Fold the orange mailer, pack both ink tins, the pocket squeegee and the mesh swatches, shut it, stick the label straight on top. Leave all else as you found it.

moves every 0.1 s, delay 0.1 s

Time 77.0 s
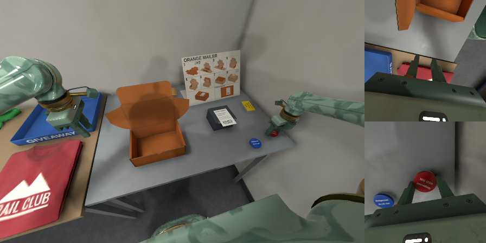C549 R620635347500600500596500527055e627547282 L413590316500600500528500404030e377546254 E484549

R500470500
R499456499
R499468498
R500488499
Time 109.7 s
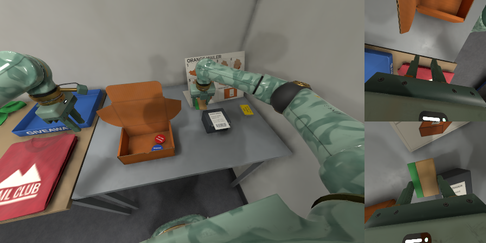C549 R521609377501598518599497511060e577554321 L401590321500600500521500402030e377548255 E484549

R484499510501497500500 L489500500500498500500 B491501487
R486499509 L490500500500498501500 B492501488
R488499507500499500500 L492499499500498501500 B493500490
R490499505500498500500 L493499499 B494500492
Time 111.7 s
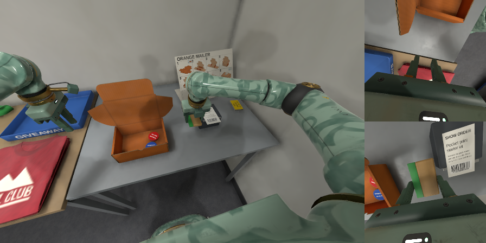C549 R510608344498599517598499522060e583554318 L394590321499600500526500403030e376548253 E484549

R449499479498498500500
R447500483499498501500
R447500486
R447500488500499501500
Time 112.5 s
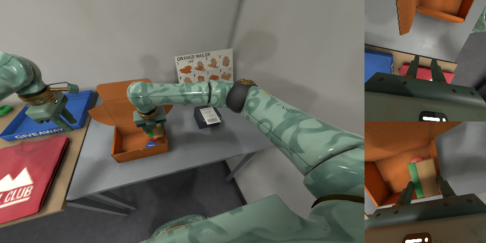C549 R466609330498599513597499525060e543553320 L394590321499600500526500403030e376548253 E484549

R446501491
R446501491
R450501492
R469500495
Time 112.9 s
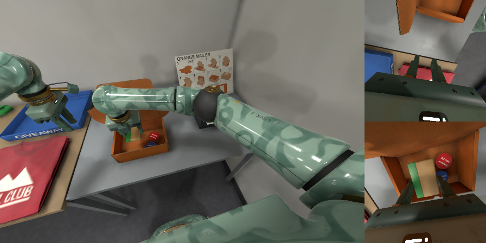C549 R442610326498599513597499525060e519553311 L394590321499600500526500403030e376548253 E484549

R489500498
hold
hold
hold
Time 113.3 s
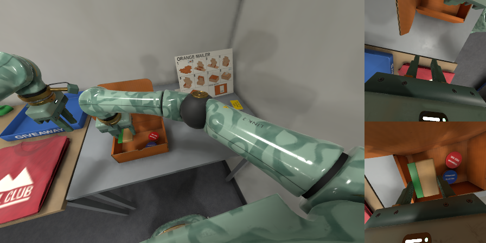C549 R437610325497599513597500525060e510553305 L394590321499600500526500403030e376548253 E484549

hold
R501518500
R501538500
R501546499
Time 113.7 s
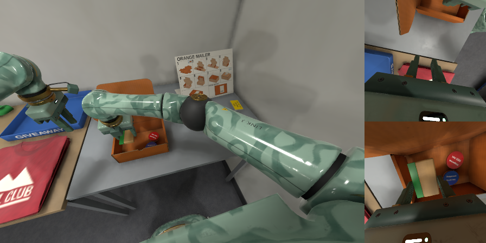C549 R437618325497599513597500525060e510557303 L394590321499600500526500403030e376548253 E484549

R501543499
R501533499
R500520499
R500509500
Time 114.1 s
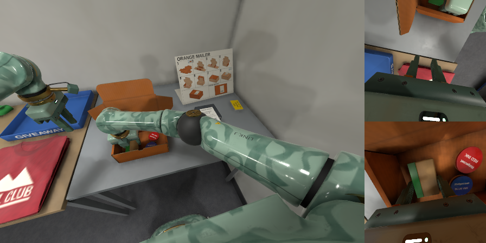C549 R437632325497599513597500525060e508563299 L394590321499600500526500403030e376548253 E484549

R500504500500499500512
hold
hold
hold
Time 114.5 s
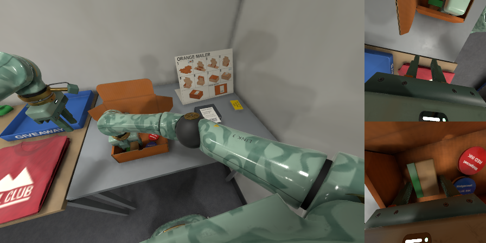C549 R437634325497599514597499526072e507564298 L394590321499600500526500403030e376548253 E484549

hold
hold
hold
R500477500
R501455500
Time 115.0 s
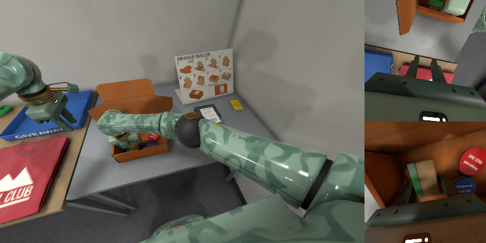C549 R437633325497599513597500526072e507564298 L394590321499600500526500403030e376548253 E484549

R507447501
R516451503
R530463507
R544478510
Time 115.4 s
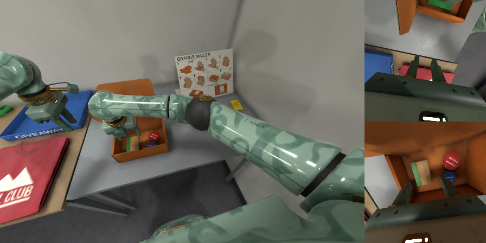C549 R442612326496599514596500526072e514557307 L394590321499600500526500403030e376548253 E484549

R551490511499501500500
R553496511499501500507
R554499511500501499500
R555500511502501499500
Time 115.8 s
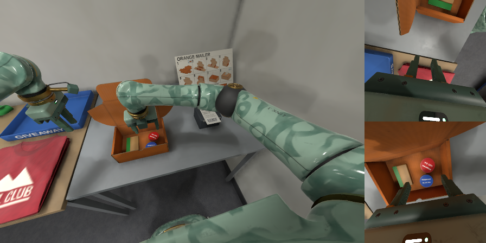C549 R463608331496599514597501525079e535555318 L394590321499600500526500403030e376548253 E484549

R555499512503501499500
R554499513503502499500
R554500515503502500500
R553500517503502500500
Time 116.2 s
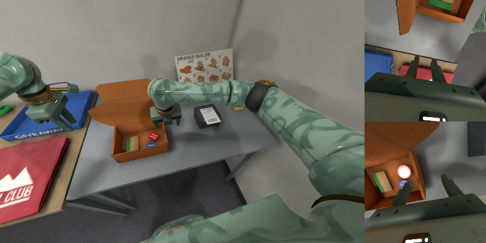C549 R485608337496598519597499523079e557555322 L394590321499600500526500403030e376548253 E484549

R551500521503502499500
R549500524503502499500
R548500526503501499500
R547499527503501500500
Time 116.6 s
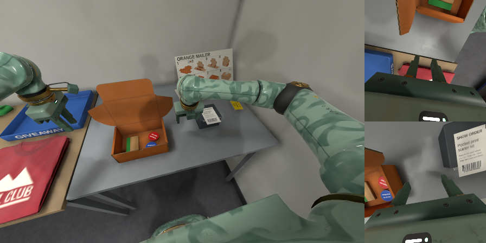C549 R507608347496597524598498521079e578555319 L394590321499600500526500403030e376548253 E484549

R547499528503502500500
R547499529503502500500
R546499529504502500500
R546499528504502499500
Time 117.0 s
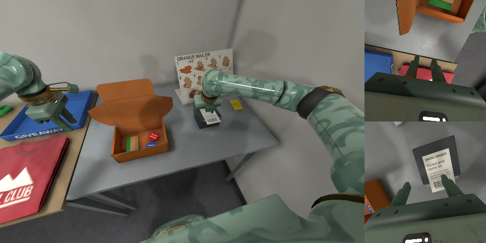C549 R527608360497596528598498519079e593554314 L394590321499600500526500403030e376548253 E484549

R546500528503502500500
R546499529503502500500
R546499529504502500500
R546500528504502500500
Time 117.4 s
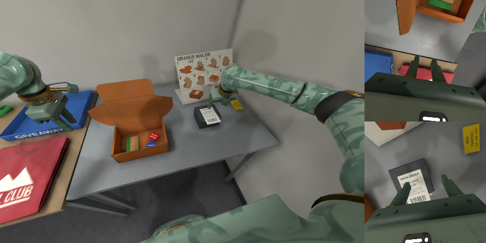C549 R547608372498594533599497516079e603554308 L394590321499600500526500403030e376548253 E484549

R545502528503501500500
R544503529503501500500
R543506530
R542509531
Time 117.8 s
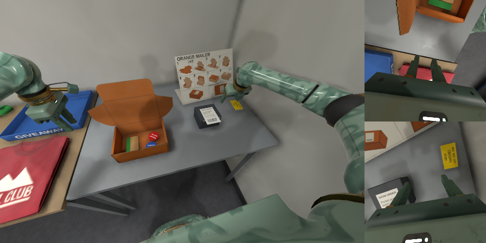C549 R569609387498593537599497514079e607554305 L394590321499600500526500403030e376548253 E484549

R540515530
R537520529500500500500
R528531525
R517537520
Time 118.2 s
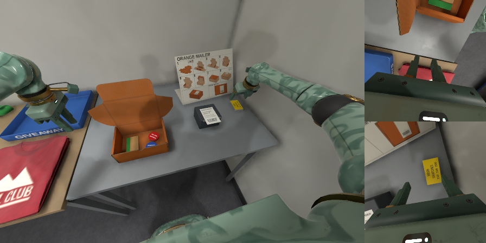C549 R583616399498593537599497514079e603556307 L394590321499600500526500403030e376548253 E484549

R508526510
R501509503
R499500500
hold
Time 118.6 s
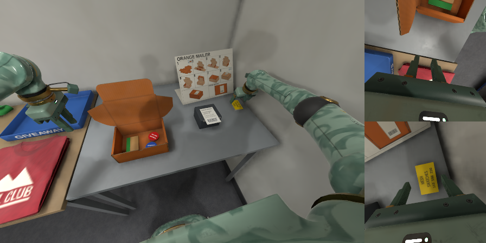C549 R587625403498593537599497514079e595561311 L394590321499600500526500403030e376548253 E484549

hold
hold
R499500499
hold
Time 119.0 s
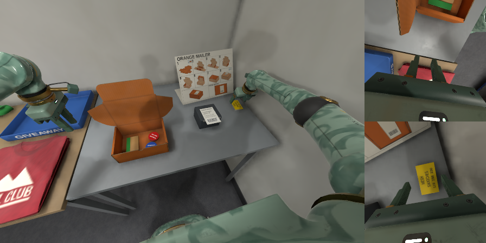C549 R586625403498593538599497513079e594561311 L394590321499600500526500403030e376548253 E484549

hold
hold
R501505501500501500493
R503512501
R502517501500501500500
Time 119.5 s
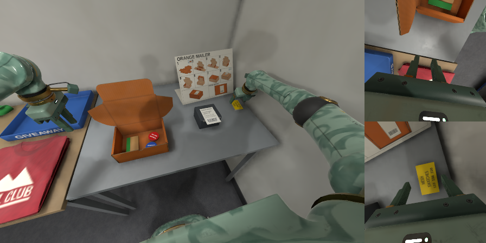C549 R586626403498593538599497513075e594561312 L394590321499600500526500403030e376548253 E484549

R501517500
R500512499
R500506499
hold
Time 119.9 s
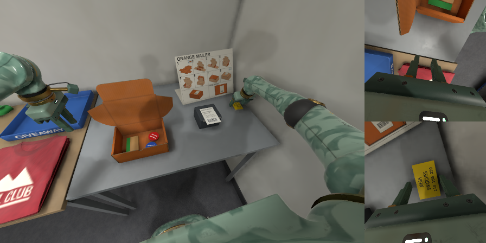C549 R587633403499593537599497512072e590564312 L394590321499600500526500403030e376548253 E484549

hold
R500499500500500500478
hold
hold
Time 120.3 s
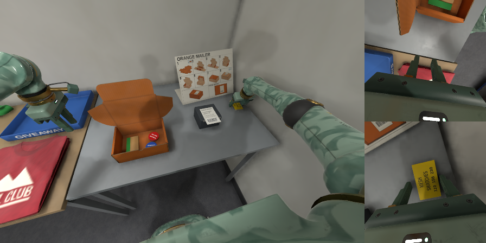C549 R587634403499593537599497512054e589564313 L394590321499600500526500403030e376548253 E484549

R501499499500500500492
R501498499
R500495500
R499488500
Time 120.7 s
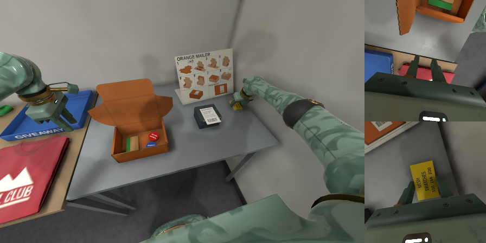C549 R587634403499593537599497512054e589564313 L394590321499600500526500403030e376548253 E484549

R494472498
R490460497e521482495
R493470497500500500500
hold
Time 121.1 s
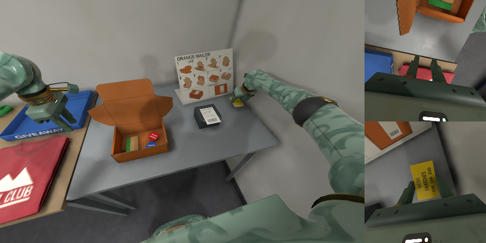C549 R584621403499593538599496512054e596558311 L394589321499600500526500403030e376548253 E484549

hold
R500499500
R498495498
R490480493
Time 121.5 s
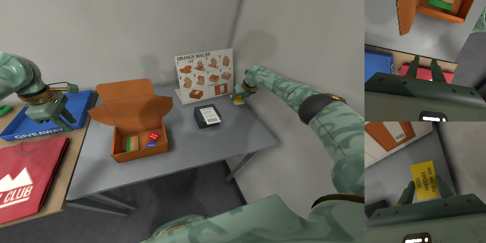C549 R584620403499593537599497512054e596558311 L394589321499600500526500403030e376548253 E484549

R481467487
R472469477
R466480468
R463491464
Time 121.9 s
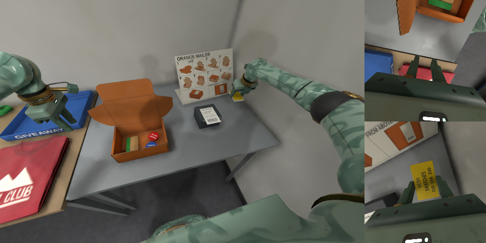C549 R575609395499593538599496512054e605554307 L394589321499600500526500403030e376548253 E484549

R460497464
R458499466499498500500
R456499468499497501500
R454500469499497501500
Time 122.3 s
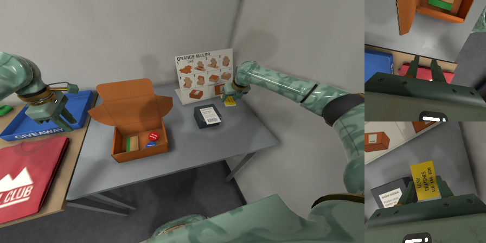C549 R560607382498593538599496513054e607554305 L394589321499600500526500403030e376548253 E484549

R453500470e489500508
R453500471499498501500
R454499471499497501500
R454500471499497501500
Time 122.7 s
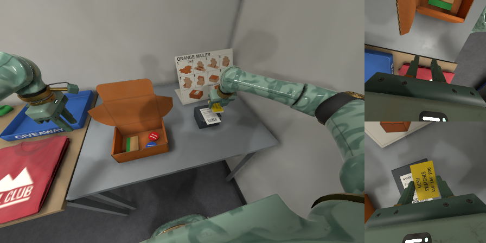C549 R538608367496593536599498517054e601555309 L394590321499600500526500403030e376548253 E484549

R454500472499497501500
R454499472
R454499471499498500500
R454500471499497500500
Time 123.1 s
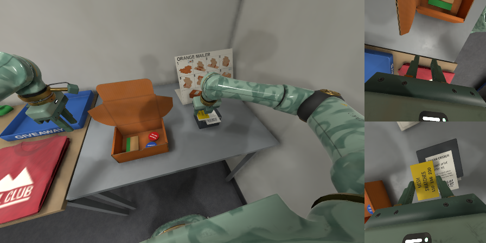C549 R520608356494593535598499520054e593557314 L394590321499600500526500403030e376548253 E484549

R454500472500497501500
R453500473500497501500
R452500475499497501500
R451500478
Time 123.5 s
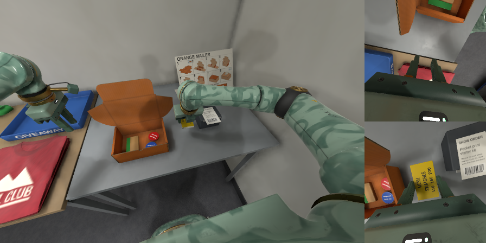C549 R500608344492594534597499524054e577558319 L394590321499600500526500403030e376548253 E484549

R451501481
R450502483
R449502484
R448501485
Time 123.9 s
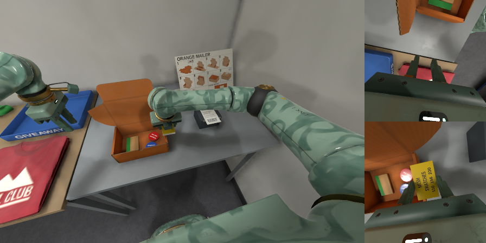C549 R479609335492594533597499525054e556558321 L394590321499600500526500403030e376548253 E484549

R452501486
R471501491
R490500497
hold
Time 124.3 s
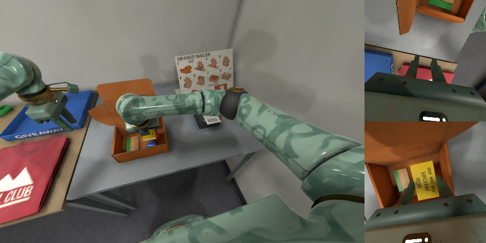C549 R461610330492594533597499525054e538558318 L394590321499600500526500403030e377548253 E484549

hold
hold
hold
R502499500
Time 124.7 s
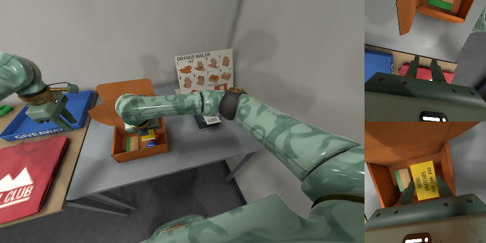C549 R460610330491594533597500526054e537558318 L394590321499600500526500403030e376548253 E484549

hold
hold
hold
R501515500
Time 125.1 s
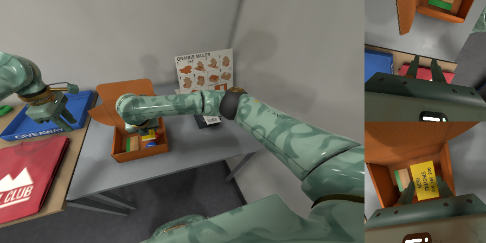C549 R460609330491594533597500526054e538558318 L394590321499600500526500403030e376548253 E484549

R501530500
R501537500
R501534499
R501527499
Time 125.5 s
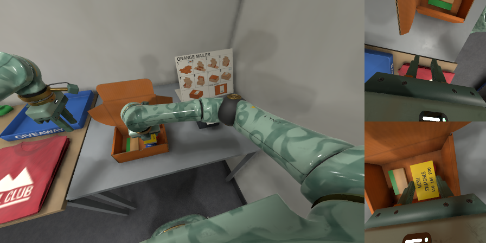C549 R461622330492594532597500525054e538567315 L394590321499600500526500403030e376548253 E484549

R501518499
R500510499
R500504500501500500513
hold
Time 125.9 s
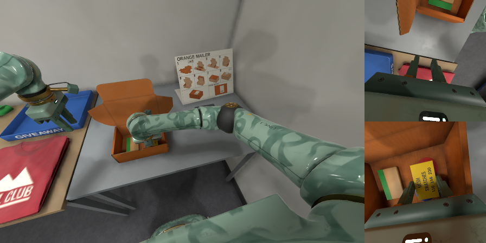C549 R461629330491594533597500526054e538570314 L394590321499600500526500403030e376548253 E484549

hold
hold
hold
hold
R500479499
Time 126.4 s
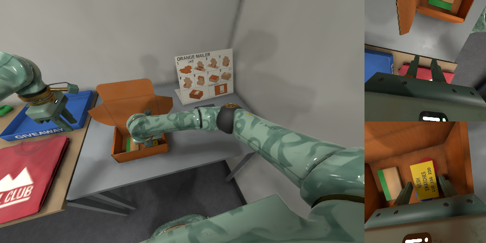C549 R461629330491594533597500525067e538570314 L394590321499600500526500403030e376548253 E484549

R501458500
R503450501
R506451501499497499500
R512453502496479495500
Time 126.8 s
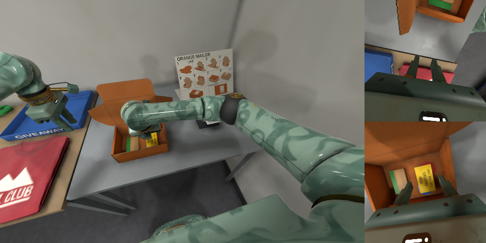C549 R462613330491594533597500526067e539563317 L394590321499600500526500403030e376548253 E484549

R520457504494460491463
R528461505493450489500
R533463505492448488500e528485507
R535465505492448488500e524486505
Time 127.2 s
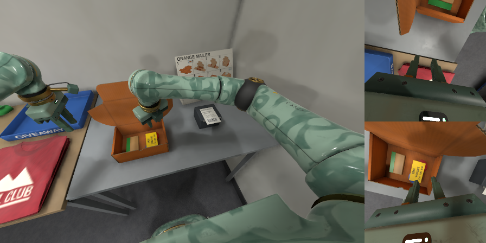C549 R471595332488597520565493575030e548553322 L394590321499600500526500403030e376548253 E484549

R536466507492448488500e520484504 L501497502
R535467512492447488500e513481503 L504486513
R531469519493451489500e505480502 L509474524
R516477530496469493500e493485501 L513469530
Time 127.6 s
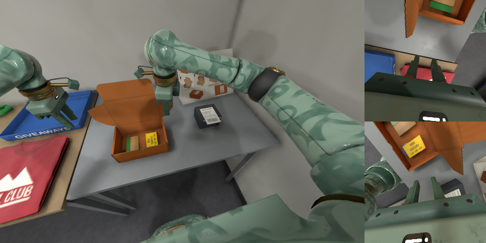C549 R486581336496600503493497600030e557546324 L396586325500600500526500403030e378547256 E484549

R500487540e479492500 L517472530
R487496544500498499500e466498498 L526484525
R483501541500500499500e461500495 L532495518
R488502524e473501495 L523499509
